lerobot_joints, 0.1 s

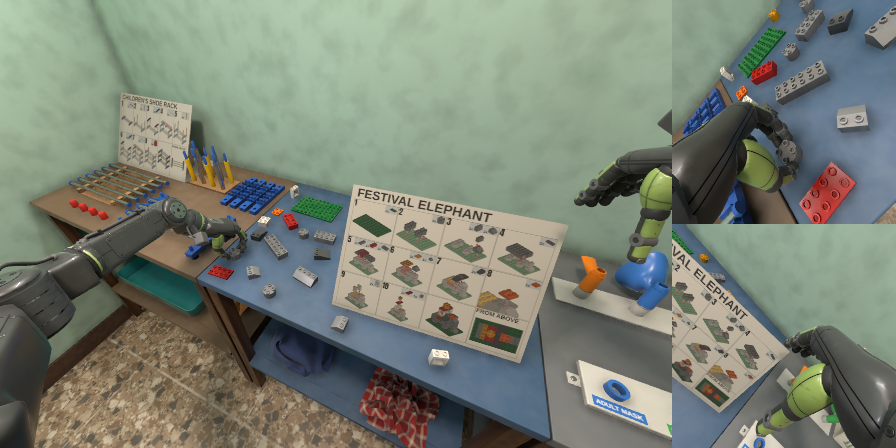R joints 91 67 -55 114 -101 97 -138, 451 -308 356, -1 0 -100, 100 1 -1, 96, tips 15 -12 123, 21 106 124, 4 106 125, -13 107 122, -28 104 102. L joints 62 51 -70 55 102 -48 -43, 600 399 22, 1 0 -100, -84 54 -1, 26, tips 15 -28 123, 23 -69 125, 6 -69 124, -10 -40 65, -21 -39 59. Torso joints 399. Base. Camera 106 14 597, 75 13 -65, 17 -99 0
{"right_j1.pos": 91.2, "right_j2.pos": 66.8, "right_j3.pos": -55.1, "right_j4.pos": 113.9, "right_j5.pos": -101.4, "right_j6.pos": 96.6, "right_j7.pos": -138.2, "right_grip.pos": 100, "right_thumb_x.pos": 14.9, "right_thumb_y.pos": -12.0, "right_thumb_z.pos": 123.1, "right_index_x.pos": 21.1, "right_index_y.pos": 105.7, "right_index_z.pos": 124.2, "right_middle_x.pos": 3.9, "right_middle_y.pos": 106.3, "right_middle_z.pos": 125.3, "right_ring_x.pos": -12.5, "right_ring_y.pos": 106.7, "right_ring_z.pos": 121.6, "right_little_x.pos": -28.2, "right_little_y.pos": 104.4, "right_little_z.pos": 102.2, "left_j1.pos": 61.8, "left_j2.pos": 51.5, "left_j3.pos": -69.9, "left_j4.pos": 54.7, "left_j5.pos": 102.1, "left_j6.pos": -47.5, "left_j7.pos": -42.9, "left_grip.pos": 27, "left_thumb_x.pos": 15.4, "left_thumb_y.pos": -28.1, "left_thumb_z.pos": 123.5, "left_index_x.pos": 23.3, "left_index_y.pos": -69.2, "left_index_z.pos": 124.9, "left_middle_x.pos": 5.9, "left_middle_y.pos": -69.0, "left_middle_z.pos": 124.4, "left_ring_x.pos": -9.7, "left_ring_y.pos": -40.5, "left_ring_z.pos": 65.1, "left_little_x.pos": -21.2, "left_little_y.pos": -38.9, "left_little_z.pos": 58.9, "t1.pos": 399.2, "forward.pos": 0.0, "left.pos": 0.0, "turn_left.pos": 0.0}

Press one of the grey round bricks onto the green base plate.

{"right_j1.pos": 91.2, "right_j2.pos": 66.9, "right_j3.pos": -55.1, "right_j4.pos": 113.9, "right_j5.pos": -101.4, "right_j6.pos": 96.6, "right_j7.pos": -138.2, "right_grip.pos": 100, "right_thumb_x.pos": 14.9, "right_thumb_y.pos": -12.0, "right_thumb_z.pos": 123.1, "right_index_x.pos": 21.1, "right_index_y.pos": 105.6, "right_index_z.pos": 124.3, "right_middle_x.pos": 3.9, "right_middle_y.pos": 106.3, "right_middle_z.pos": 125.3, "right_ring_x.pos": -12.6, "right_ring_y.pos": 106.7, "right_ring_z.pos": 121.6, "right_little_x.pos": -28.2, "right_little_y.pos": 104.3, "right_little_z.pos": 102.2, "left_j1.pos": 62.2, "left_j2.pos": 51.9, "left_j3.pos": -69.9, "left_j4.pos": 55.4, "left_j5.pos": 101.8, "left_j6.pos": -47.9, "left_j7.pos": -42.2, "left_grip.pos": 10, "left_thumb_x.pos": 17.8, "left_thumb_y.pos": -54.3, "left_thumb_z.pos": 114.0, "left_index_x.pos": 22.2, "left_index_y.pos": -54.7, "left_index_z.pos": 120.9, "left_middle_x.pos": 6.0, "left_middle_y.pos": -55.5, "left_middle_z.pos": 119.6, "left_ring_x.pos": -9.7, "left_ring_y.pos": -40.3, "left_ring_z.pos": 62.2, "left_little_x.pos": -20.2, "left_little_y.pos": -38.9, "left_little_z.pos": 56.0, "t1.pos": 399.2, "forward.pos": 0.0, "left.pos": 0.0, "turn_left.pos": 0.0}
